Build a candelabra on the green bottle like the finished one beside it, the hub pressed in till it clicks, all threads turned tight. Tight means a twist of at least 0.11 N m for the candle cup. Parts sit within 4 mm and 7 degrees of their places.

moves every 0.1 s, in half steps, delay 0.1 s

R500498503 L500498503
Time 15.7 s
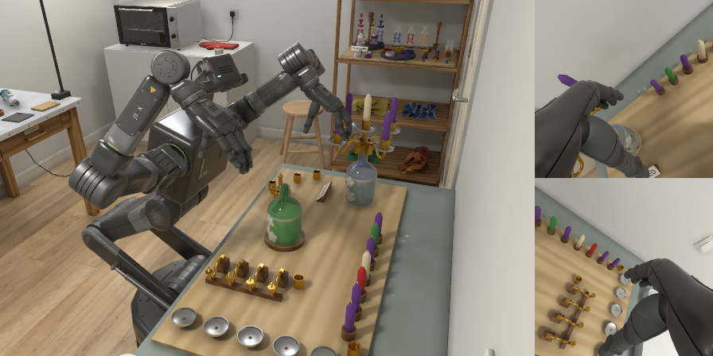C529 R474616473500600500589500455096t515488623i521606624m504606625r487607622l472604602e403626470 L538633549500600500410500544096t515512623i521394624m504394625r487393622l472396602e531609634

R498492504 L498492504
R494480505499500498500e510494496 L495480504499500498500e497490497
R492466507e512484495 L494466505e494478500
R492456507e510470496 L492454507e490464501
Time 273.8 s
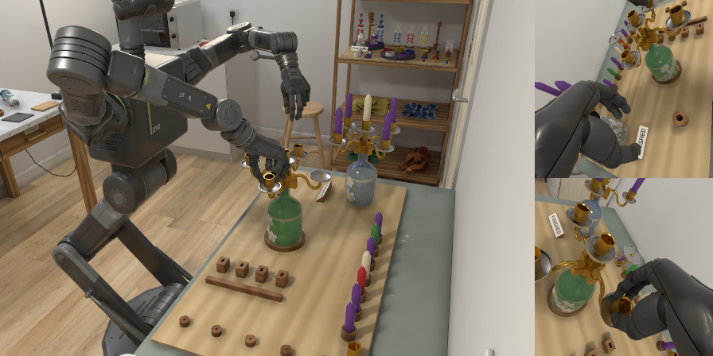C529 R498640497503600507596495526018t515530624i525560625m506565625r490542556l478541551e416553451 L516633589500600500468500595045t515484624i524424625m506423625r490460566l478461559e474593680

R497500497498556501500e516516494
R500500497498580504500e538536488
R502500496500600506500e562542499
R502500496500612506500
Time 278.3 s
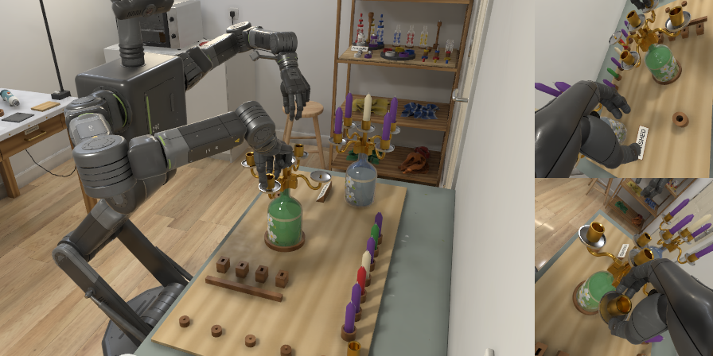C529 R498640496501600504518496598037t515521624i524573626m506573626r490540566l479539560e430601437 L516633588500600500468500595045t515484624i524424625m506423625r490460566l478461559e474593680

R500498500498380494500e594502562
R498498501496380493500e587486567
R500496500496380493500
R499498498496378493500e573460575
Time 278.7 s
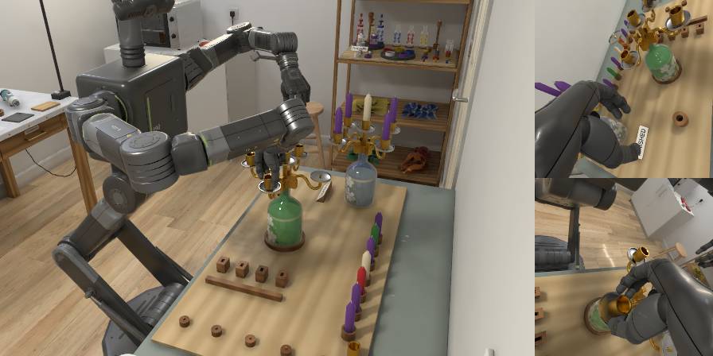C529 R498640496503600506440497580037t515521624i524573626m506573626r490540566l479539560e447601449 L516633589500600500468500595045t515484624i524424625m506423625r490460566l478461559e474593680

R499498498495378494500e555434572
R499496498493378492500e541414568
R497496497495380491500e526416560
R496498495496388493500e515430548
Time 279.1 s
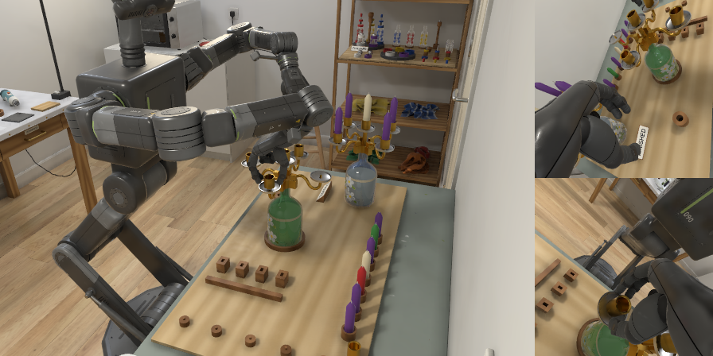C529 R498640496503600506401502510037t515521624i524573626m506573626r490540566l479539560e455587462 L516633589500600500468500595045t515484624i524424625m506423625r490460566l478461559e474593680

R496498495497424497500
hold
hold
R499498498500500500500
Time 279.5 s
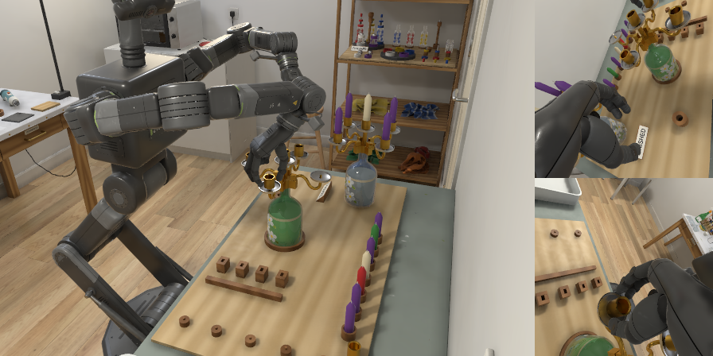C529 R498640496502600505406504467037t515521624i524573626m506573626r490540566l479539560e456582466 L516633589500600500468500595045t515484624i524424625m506423625r490460566l478461559e474593680

hold
hold
hold
R496498501500502500500t500503500i500496500m501497500
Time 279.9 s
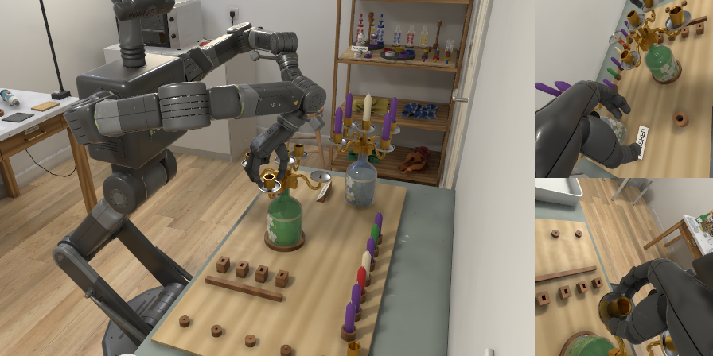C529 R498640496502600505406503467037t515521624i524573626m506573626r490540566l479539560e456582466 L516633589500600500468500595045t515484624i524424625m506423625r490460566l478461559e474593680

R494498500499504498500t500505500i500494500m501494500
R496498498499504498500t500505500i500494500
R497498497500506500500t500504500i500494500m500494500
R499498498501510502500t500504500i500494500m500494500
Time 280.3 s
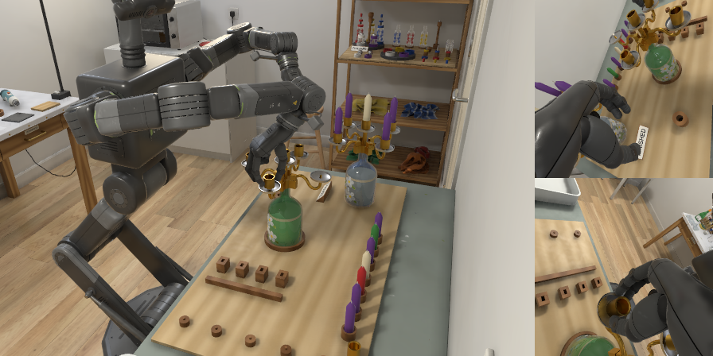C529 R498640496502600505405504469026t515525624i524567626m507567626r490540566l479539560e456582466 L516633589500600500468500595045t515484624i524424625m506423625r490460566l478461559e474593680

R497498500501516502500t500499500i500494500m500494500
R497498500500536500500t500499500m500499500e496498495
R497500500501558502500t501508499i499496499m499496498l500500499
R499498498503586503500t502516496i498495498m499494497r500500497l501500498
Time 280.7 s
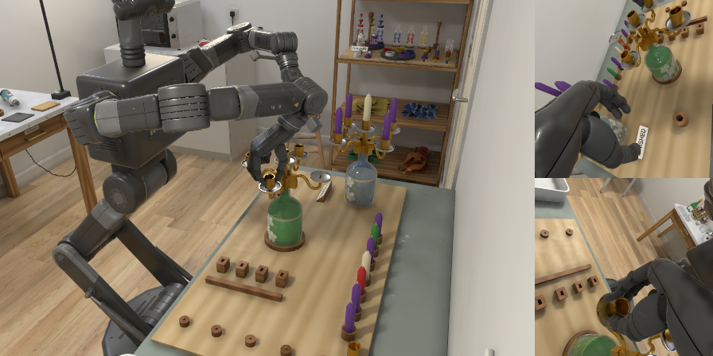C529 R498640496502600505401503487023t515525625i524562626m507564626r490540566l479539560e455583464 L516633589500600500468500595045t515484624i524424625m506423625r490460566l478461559e474593680

R499500498504604505500t502521494i498492497m499492496l501500497e476512460
R499498498502612506500t502518494r500500497
R496498498502612506500t502518494i498489496m500490496r500500497l501501497e447496442
R494498500502614506500t502518495r500500497
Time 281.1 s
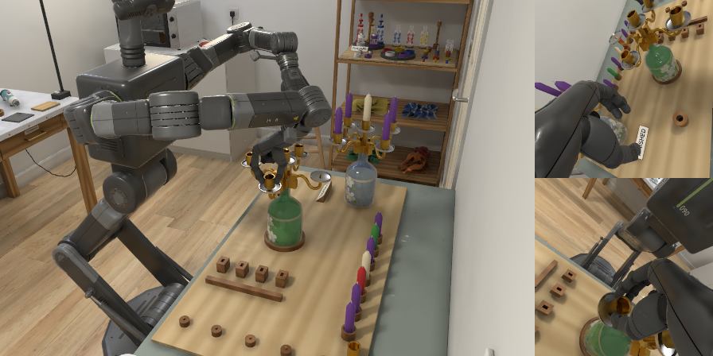C529 R498640496502600504415499553019t515529624i524562626m506563625r490540562l479539557e449585455 L516633589500600500468500595045t515484624i524424625m506423625r490460566l478461559e474593680

R496498498501616504500r500500497l500501498e426512427
R496498498502616506500r500500497l500500498e419526425
R496498498504614505500
R496498498503614503500i499490497m500491497r500501498l500501498
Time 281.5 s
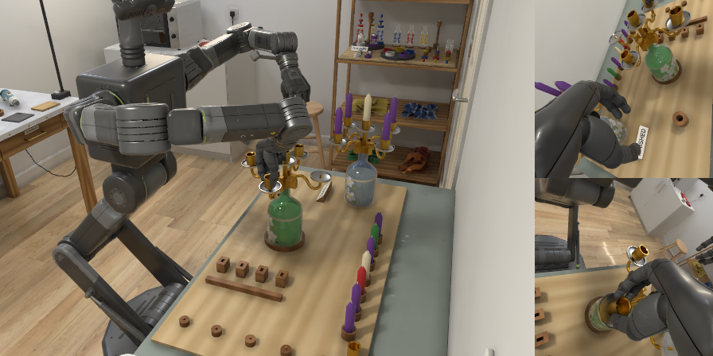C529 R498640496501600504479496598019t514528624i524561625m506563625r490540559l479540554e433587441 L516633589500600500468500595045t515484624i524424625m506423625r490460566l478461559e474593680

R496498498501614504500e412466463
R496498498501608504500
R496498498501600504500m499490496r499501499l500501499
R497498500501588502500e458426513
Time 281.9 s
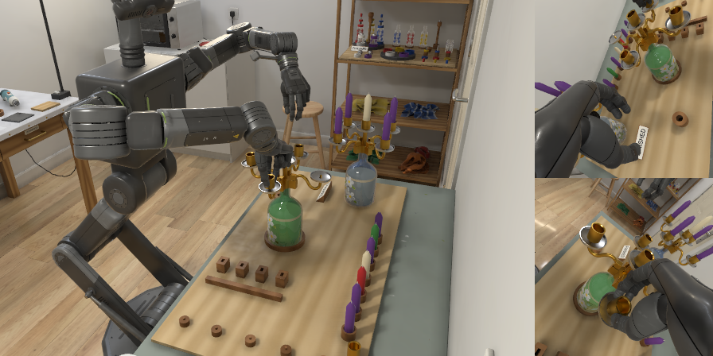C529 R498640496501600504545496589019t514529624i525562626m507563626r490541558l479541552e422582437 L516633589500600500468500595045t515484624i524424625m506423625r490460566l478461559e474593680

R499498498500580503500
R499498498500572503500r500501499e492388558
R499498498500568503500
R496498498500560503500e506402577
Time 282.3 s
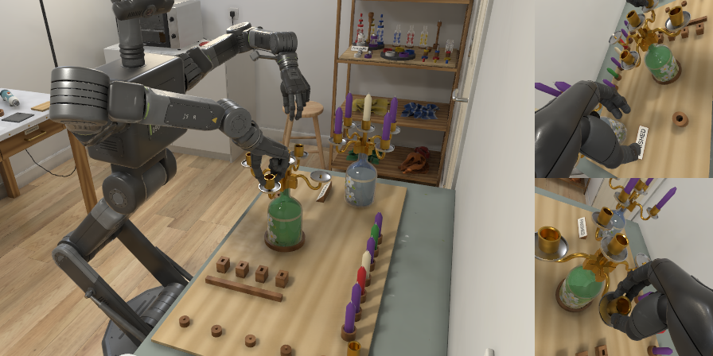C529 R498640496501600505588496547019t514529624i525562626m506563625r490542556l478542551e416559446 L516633589500600500468500595045t515484624i524424625m506423625r490460566l478461559e474593680

R496498498501556504500e508444552
R497500497501554504500e508480522
R499500496501556502500e514504504
R499500496500572503500e526524490
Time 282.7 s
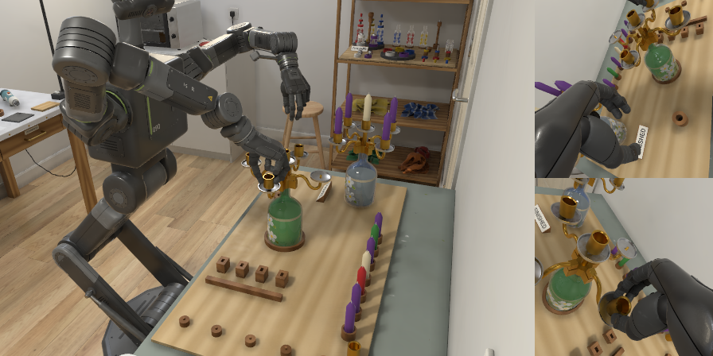C529 R498640497501600505599499511019t514529624i525562626m506563625r490542556l478542551e418552453 L516633589500600500468500595045t515484624i524424625m506423625r490460566l478461559e474593680

R500500497501594504500e547538491
R500500497502608506500e569546501
R500498497502614506500e580526531
R500498497502616506500
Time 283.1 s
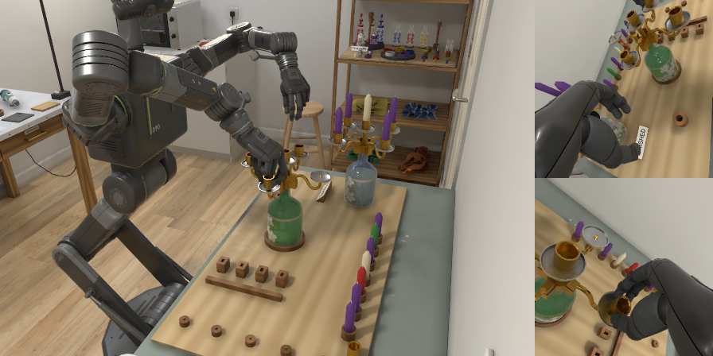C529 R498640496501600506586502450019t515529624i525562626m506563625r490542556l478542551e429559453 L516633589500600500468500595045t515484624i524424625m506423625r490460566l478461559e474593680

R499498498501616504500
R497500497500616506500e568492576
R497498497501614507500
R497498497502614506500e555510561
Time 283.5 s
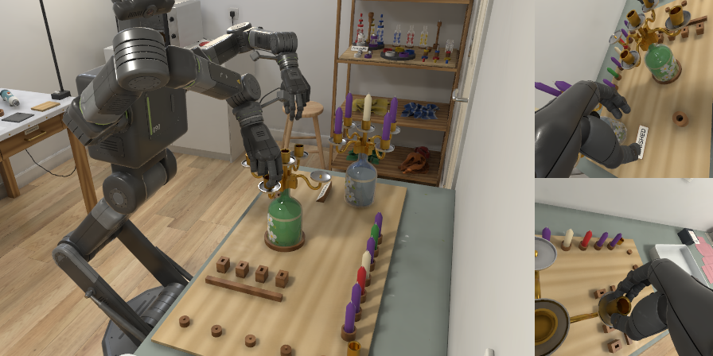C529 R498640496502600506534505406019t514528624i525562626m506563625r490542556l478542551e440558464 L516633589500600500468500595045t515484624i524424625m506423625r490460566l478461559e474593680

R497498497502614506500
R497498497502614506500
R497500497502612506500t503518494i497489496r500501499e534526526
R497498497501578504500
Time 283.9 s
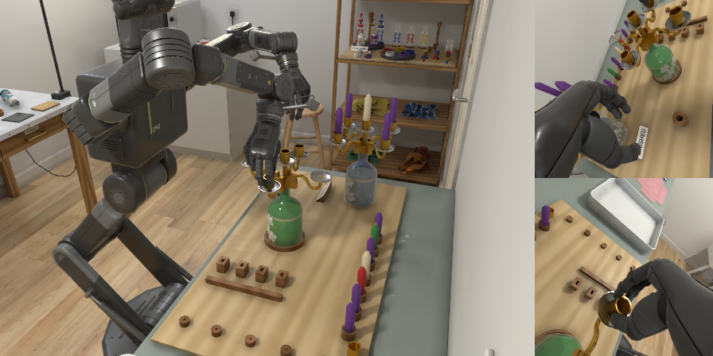C529 R498640496502600506448506415019t514528624i525561626m506563625r490542556l478542551e451563475 L516633589500600500468500595045t515484624i524424625m506423625r490460566l478461559e474593680

R497498497500536500500
R496498498500508500500
hold
hold
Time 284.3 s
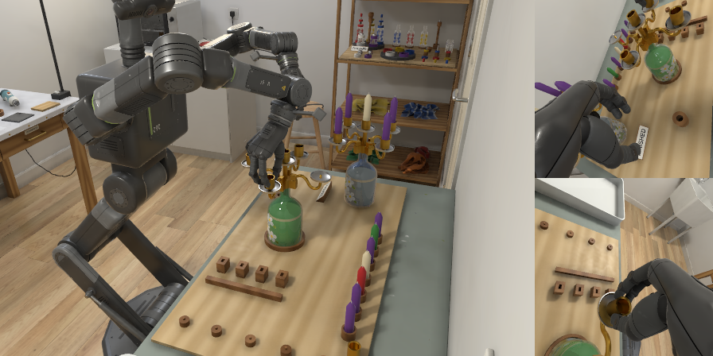C529 R498641496502600505428505431019t514528624i524561625m506562625r490543556l478542551e453564476 L516633589500600500468500595045t515484624i524424625m506423625r490460566l478461559e474593680

R499498498500498500500t502515496i499492498m500494498
R499498498500494500500t501506499i499497499m500498499
R499498498500490497500t500499500i500501500m500501500
R497498500500480497500t500499500
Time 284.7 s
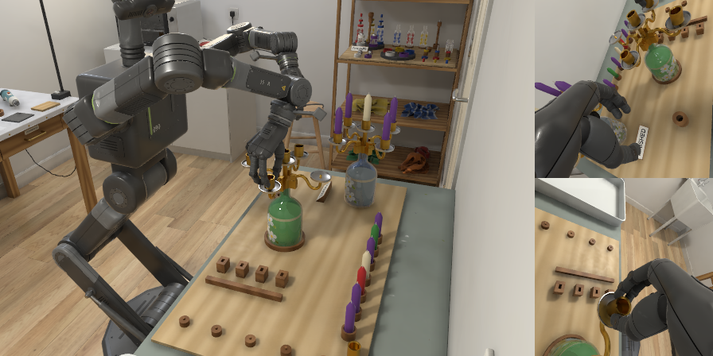C529 R498641496502600505431505428021t515527624i524562626m506563626r490543556l478542551e452564476 L516633589500600500468500595045t515484624i524424625m506423625r490460566l478461559e474593680

R497498500500446497500t500498500i500501500m500501500
R497498500499408496500t500498500i500502500m500502500
R497498500498386494500t500495500i500506500m500506500r500499501l500500501e462472472
R497498500498380494500t500494500i499510499m500508500r500498504
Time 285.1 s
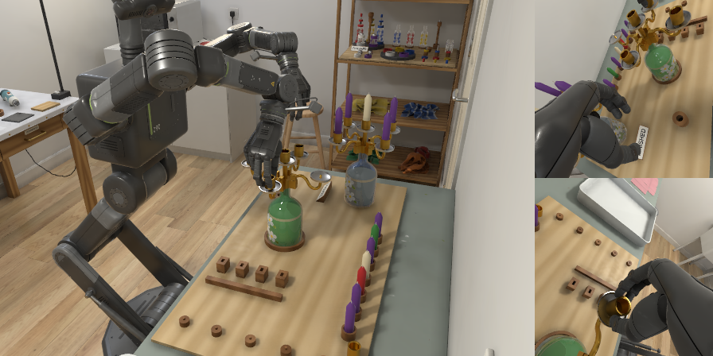C529 R498641496502600506477506403027t515524624i524566626m506566626r490543556l478542551e448560472 L516633589500600500468500595045t515484624i524424625m506423625r490460566l478461559e474593680

R497498500498380494500t500497500i500507500l501498505e445480449
R499498498498380494500i500503500m501503500r500499507l500499503
R499496498496382493500r500499505l501497504
R497498500499380493500t500501500r500499504l501498503e424518415
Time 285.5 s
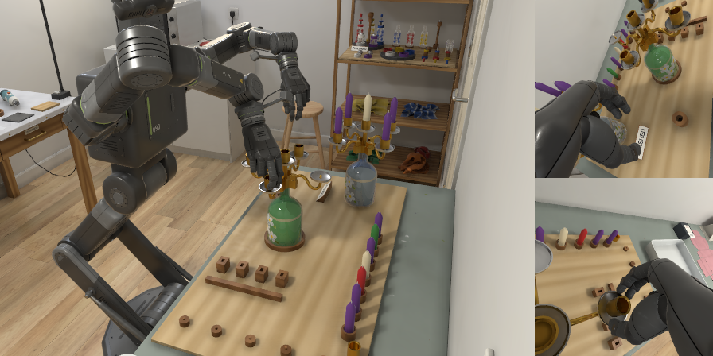C529 R498640496501600505556504417037t515521624i524572626m506572626r490541563l478540556e436558460 L516633589500600500468500595045t515484624i524424625m506423625r490460566l478461559e474593680

R497498500499380493500r500500502l501499503
R496498498499382493500r500500502e418540418
R497498497498396494500
R499498496499408496500l500500501
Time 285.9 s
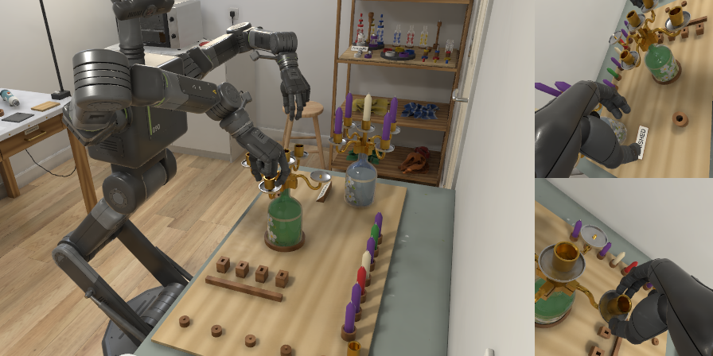C529 R498640496501600505598499482036t515521624i524572626m507572626r490540566l479539558e421565444 L516633589500600500468500595045t515484624i524424625m506423625r490460566l478461559e474593680

R500500497499418496500
R500500497500422494500
R500498497500426494500l500501501
R500498497499426496500e494570468
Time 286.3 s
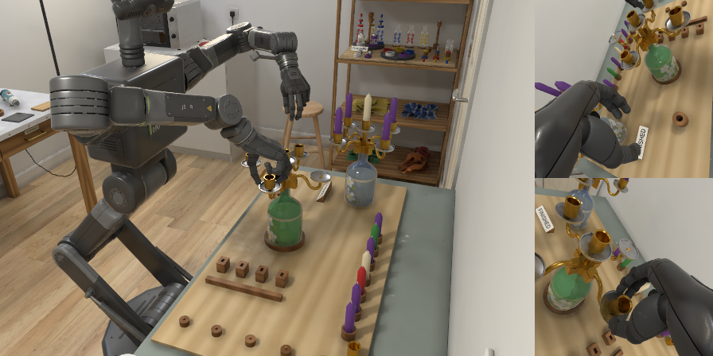C529 R498640496502600505594497535036t515521624i524572626m507572626r490540566l479539559e415573437 L516633589500600500468500595045t515484624i524424625m506423625r490460566l478461559e474593680

R499498498499422496500e508594469
R499500498499418496500e523604477
R499500498499412496500e536602490 Le498498501
R499500498498400494500
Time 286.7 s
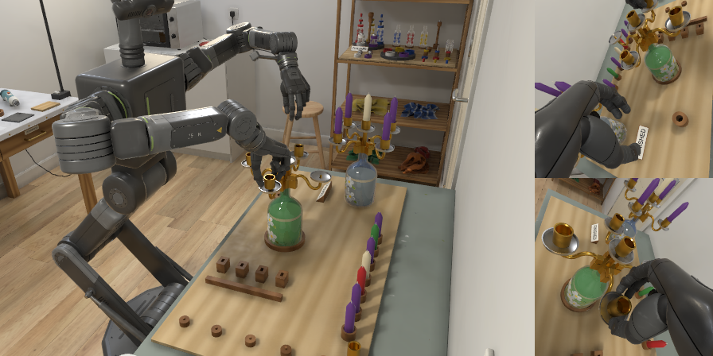C529 R498640496501600505562496578036t515521624i524572626m507572626r490540566l479539560e419592433 L516633589500600500468500595045t515484624i524424625m506423625r490460566l478461559e474593680

R499500498498386494500
R500496500499380493500
R500498500499378493500
R500498500499378493500e594502562
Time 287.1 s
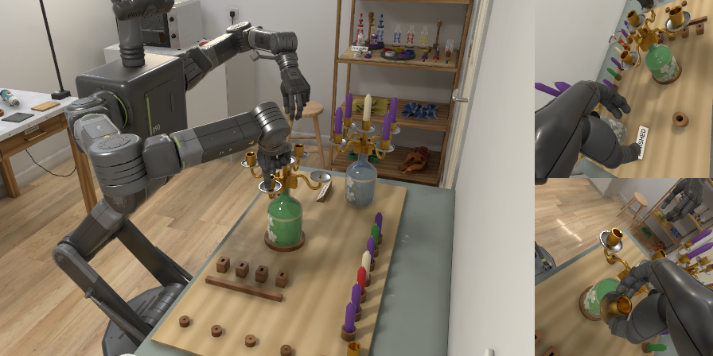C529 R498640496502600505488495599036t515521624i524572626m507572626r490540566l479539560e434601439 L516633589500600500468500595045t515484624i524424625m506423625r490460566l478461559e474593680

R498498501498378494500e590486570
R500498500495378494500
R499498498493380492500e571474573
R499498498496378493500e557446572
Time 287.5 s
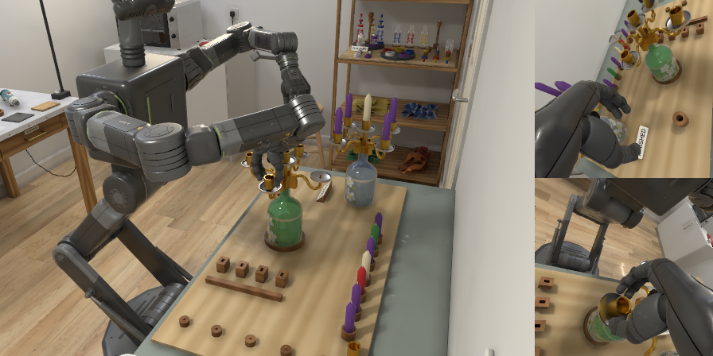C529 R498641496502600506418498558036t515521624i524572626m507572626r490540566l479539560e450598453 L516633589500600500468500595045t515484624i524424625m506423625r490460566l478461559e474593680

R499496498495380494500e539422567
R497496497495380494500e530418564
R497498497496386493500e512428548
R495498497499426496500
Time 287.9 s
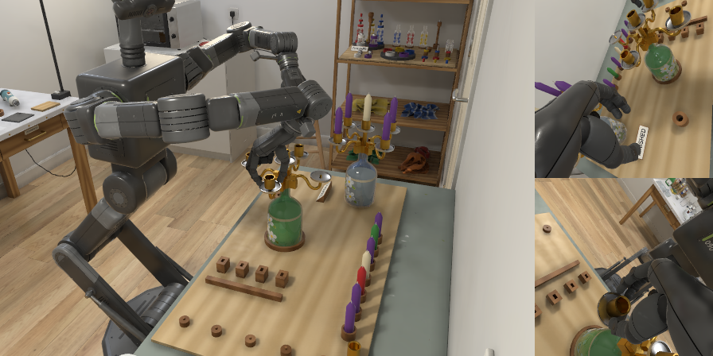C529 R498640496502600505402503480036t515521624i524572626m507572626r490540566l479539560e456584465 L516633589500600500468500595045t515484624i524424625m506423625r490460566l478461559e474593680

R496498498499468498500
hold
hold
R499498498
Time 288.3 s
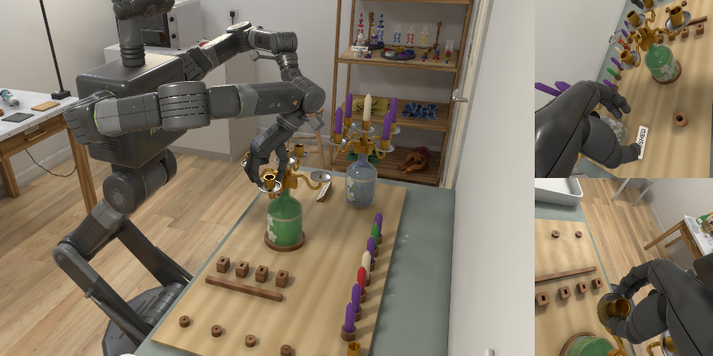C529 R498640496502600505406503467036t515521624i524572626m507572626r490540566l479539560e456582466 L516633588500600500468500595045t515484624i524424625m506423625r490460566l478461559e474592680

Rt500505500i500494500m500494500
R497498500500504500500
R499498498502506499500t500505500i500494500m500494500
R499498498502506499500t500504500i500494500m500494500
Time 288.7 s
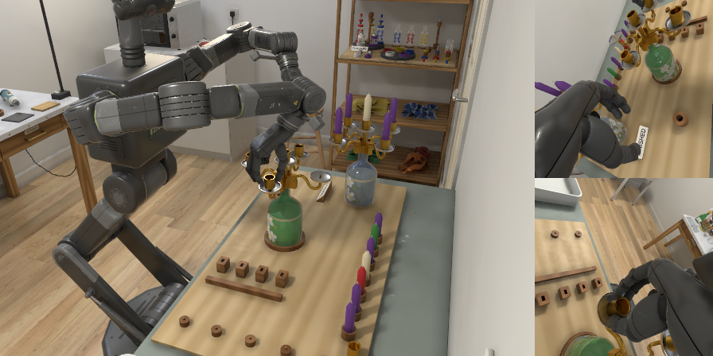C529 R498640496502600505405503469026t515526624i524567626m506566626r490540566l479539560e456582466 L516633589500600500468500595045t515484624i524424625m506423625r490460566l478461559e474593680

R497498497500506500500t500504500i500494500m500494500
R496498498500510500500t500499500i500494500m500499500
R497498500500526500500t501504499i500498499m500497498
R499498498501548502500t501511497i499496498m499494497r500500499l500500498e496502493
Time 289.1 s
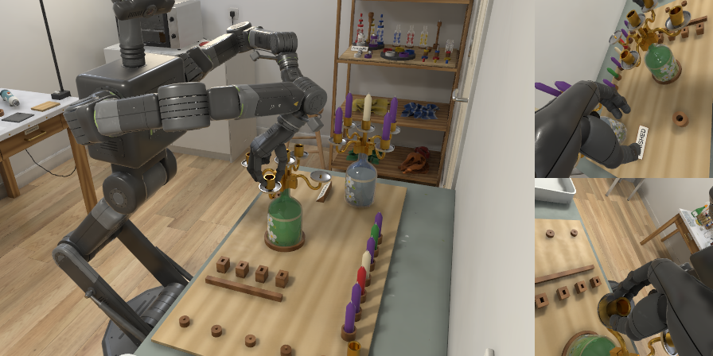C529 R498640496502600505403503477022t515526625i524562626m507564626r490540566l479539560e456583465 L516633589500600500468500595045t515484624i524424625m506423625r490460566l478461559e474593680

R499498498501572504500t502515496i499495498m499493497r500500497l501500497
R499498498501594504500e482510470
R499500498502610506500i499494498m500493497r500500497l501500497e470508457
R497498497504616505500m500493498r500500497
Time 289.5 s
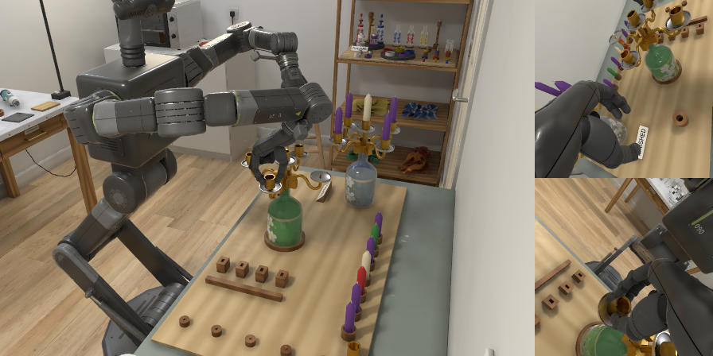C529 R498641496502600504407500536019t515528624i524562625m506563625r490540563l479539557e452584460 L516633589500600500468500595045t515484624i524424625m506423625r490460566l478461559e474592680

R496498498501616504500i498493498l500500498
R496498498502614506500t502515496i498492498m500492497r500500497l500500498
R496498498502614506500t502517495m500491496l500500498e422522425
R496498498503616503500t502518495i499491497r500501497l500501498
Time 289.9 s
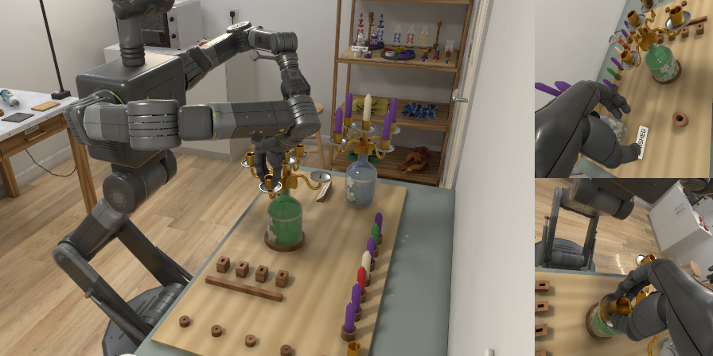C529 R498640496501600504460497591019t515528624i524562626m506563625r490540559l479540554e440586446 L516633589500600500468500595045t515484624i524424625m506423625r490460566l478461559e474592680

R496498498501614504500l500501498
R496498498501616504500i498491497e410478454
R496498498503612503500t503517495r499501499l500501499e416458470
R496498498503606503500
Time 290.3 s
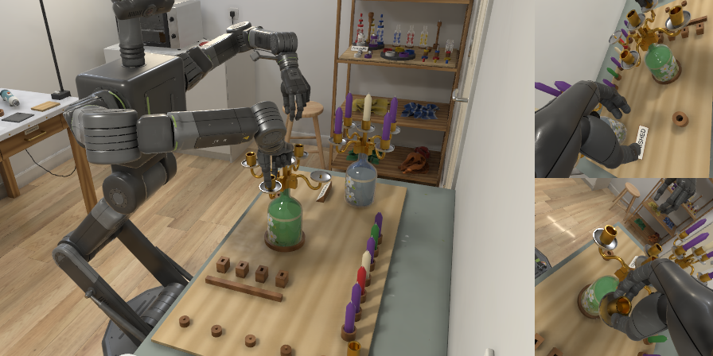C529 R498640496501600504536496593019t514529624i524562625m506564625r490541557l479541552e423583437 L516633589500600500468500595045t515484624i524424625m506423625r490460566l478461559e474593680

R496498498503598503500e447426506
R496498498500586503500r500501499l500501499
R499498498500576503500
R499498498500570503500
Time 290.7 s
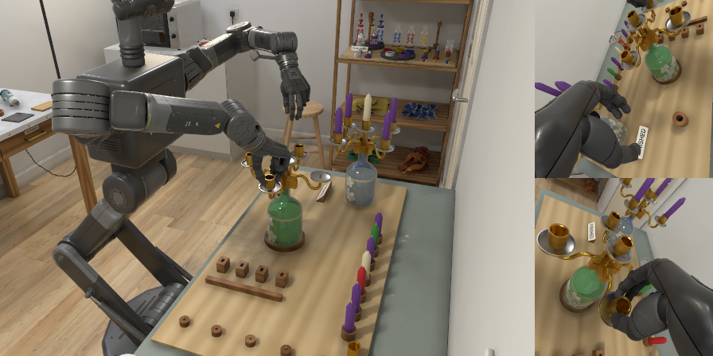C529 R498640496501600506583496555019t515529624i524562625m506563625r490542556l478542551e416568441 L516633589500600500468500595045t515484624i524424625m506423625r490460566l478461559e474593680

R497498497500562503500t502514496i499492497m500492497r500501499e506390580
R495498497500556503500t501512497i499493498m500493498e508420567
R497498497500552503500e509462537
R497500497500552503500t501513496i498492497m500492497e511494512
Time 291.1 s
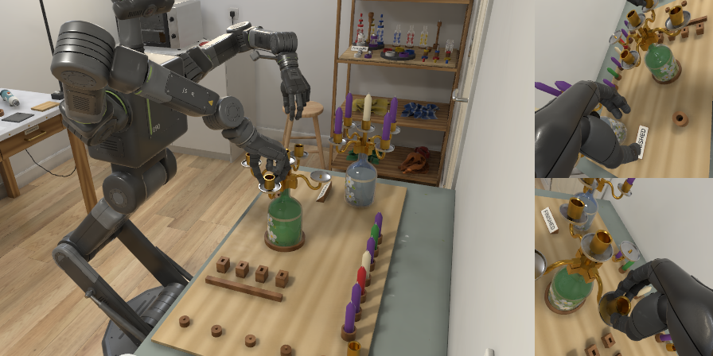C529 R498640496501600505598498519020t515529624i524563625m506564626r490543556l478542551e417552452 L516633589500600500468500595045t515484624i524424625m506423625r490460566l478461559e474592680

R497500497500562503500t501512497i498492498m500493497e517514496
R499500496501580504500m499492497e535532491
R500498497501598504500t501515496i498491497m499491497e556542494
R500498497501608504500t501517495i498490496e574540512
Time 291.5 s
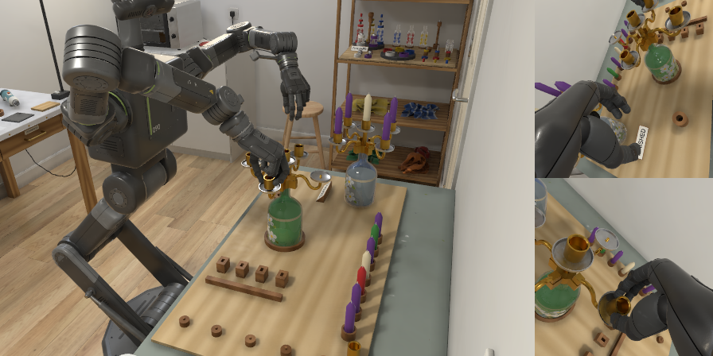C529 R498640496501600505595501468019t516528624i524562626m506563625r490543556l478542551e423557451 L516633589500600500468500595045t515484624i524424625m506423625r490460566l478461559e474593680

R500498497502614506500i498490497
R497498497502614506500
R497498497501616504500
R497498497500616506500e568496576
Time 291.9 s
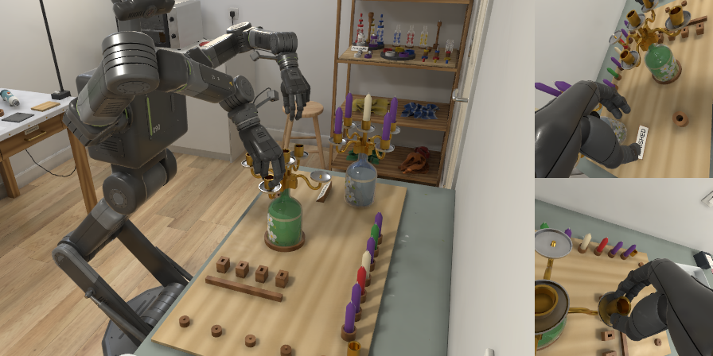C529 R498640496502600506545504411019t515528624i524562625m506563626r490543556l478542551e438558462 L516633589500600500468500595045t515484624i524424625m506423625r490460566l478461559e474593680

R497498497501614507500
R497500497502614506500e553512558
R497500497502614506500
R497498497502614506500
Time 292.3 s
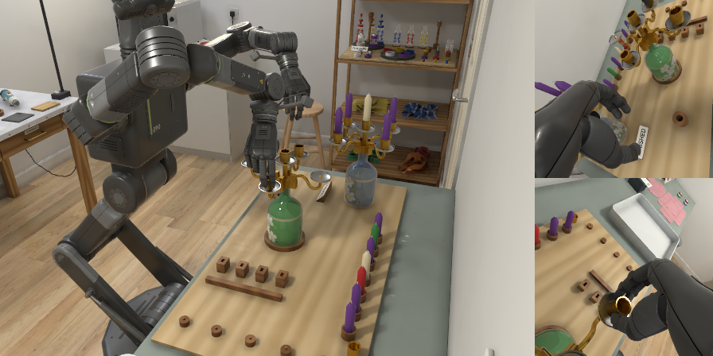C529 R498641496502600505468506405019t515528624i524562625m506563626r490543556l478542551e449561473 L516633589500600500468500595045t515484624i524424625m506423625r490460566l478461559e474592680

R496498495501600504500
R497498497501560502500
Ri499491497
R496498498500504500500t502515496i499492497m500493497
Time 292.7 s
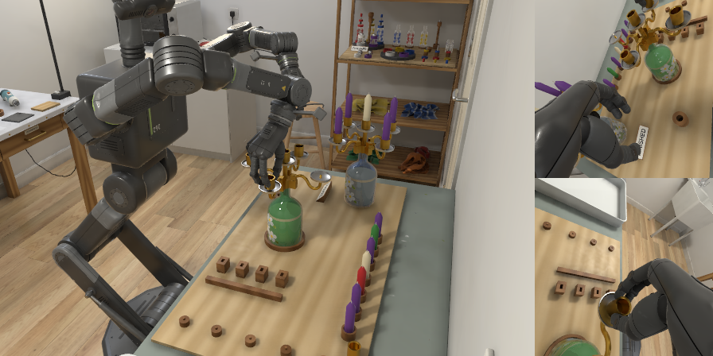C529 R498641496502600505429505430019t514528624i524562625m506563626r490543556l478542551e453565475 L516633589500600500468500595045t515484624i524424625m506423625r490460566l478461559e474592680

Rt501512497i499494498m500494498
hold
Rt501508498i499496499m500496499
R497498497500498500500t500502500i500499500m500499500
R499498498500494500500t500499500i500501500m500501500
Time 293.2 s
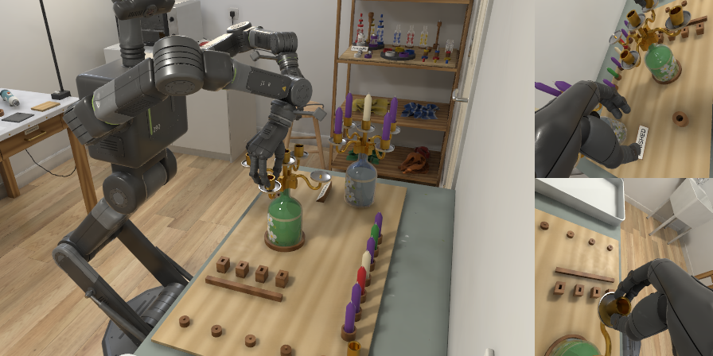C529 R498641496502600505429505430021t514527624i524562626m506563626r490543556l478542551e453565475 L516633589500600500468500595045t515484624i524424625m506423625r490460566l478461559e474592680

R499498498502490499500t500499500i500501500m500501500
R499498498500474497500t500499500i500502500m500502500e494488502
R497498500499438496500t500498500i500502500m500503500
R497498503499404496500t500494500i500508500m500508499r500499502l500499501
